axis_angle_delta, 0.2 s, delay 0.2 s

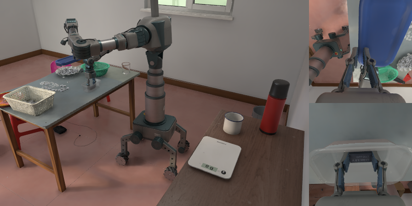R 498 135 662, 1 0 -100, -15 -99 0, 49. L 467 306 960, 1 0 -100, 99 -14 1, 11. Base. Camera -619 1601 1480, 32 -82 -47, -93 -37 2

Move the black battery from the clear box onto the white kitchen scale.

right position: 0.0 0.0 0.4; rotation: -0.65 0.76 0.00 0.1; gripper: 3.9
left position: 0.0 0.0 0.0; rotation: 0.81 -0.56 0.15 0.1; gripper: 0.0
